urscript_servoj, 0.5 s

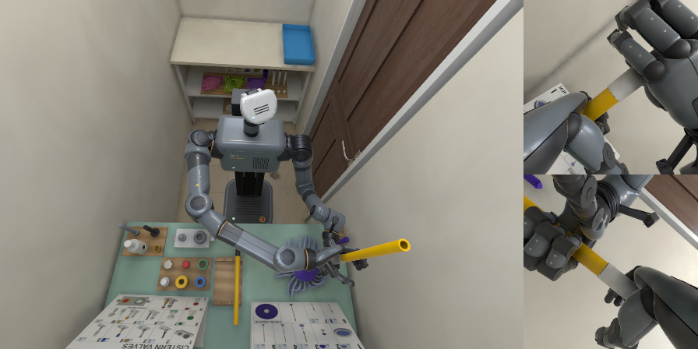R joints 95 16 -73 61 0 26 4, 585 339 1323, 61 79 -1, -79 61 -1, 42, tips 16 16 124, 26 71 124, 6 78 125, -15 78 121. L joints 7 15 12 135 39 -53 81, 579 245 1217, 55 -83 1, -83 -56 0, 33, tips 17 9 123, 24 -39 67, 6 -41 65, -13 -38 60. Torso joints 684. Base. Camera 616 6 2051, -44 5 -90, -1 100 6
servoj([1.6598, 0.2737, -1.2797, 1.0594, -0.0003, 0.4490, 0.0783]) # right
rq_move(144) # right
set_thumb([0.016, 0.016, 0.124]) # right
set_index([0.026, 0.071, 0.124]) # right
set_middle([0.006, 0.078, 0.125]) # right
set_ring([-0.015, 0.078, 0.121]) # right
servoj([0.1239, 0.2670, 0.2048, 2.3541, 0.6726, -0.9280, 1.4078]) # left
rq_move(167) # left
set_thumb([0.017, 0.009, 0.123]) # left
set_index([0.024, -0.039, 0.067]) # left
set_middle([0.006, -0.041, 0.065]) # left
set_ring([-0.013, -0.038, 0.060]) # left
set_torso([0.684])
set_base([0.000, 0.000, 0.0000])

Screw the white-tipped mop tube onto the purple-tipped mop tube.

servoj([1.6397, 0.3191, -1.2670, 1.1509, -0.0206, 0.4056, 0.0888]) # right
rq_move(136) # right
set_index([0.027, 0.077, 0.124]) # right
set_middle([0.006, 0.078, 0.124]) # right
servoj([0.1204, 0.2499, 0.1889, 2.3563, 0.6281, -0.9237, 1.4154]) # left
set_thumb([0.016, 0.010, 0.123]) # left
set_index([0.024, -0.038, 0.068]) # left
set_middle([0.006, -0.042, 0.063]) # left
set_ring([-0.013, -0.041, 0.057]) # left
set_base([0.000, 0.000, -0.0006])
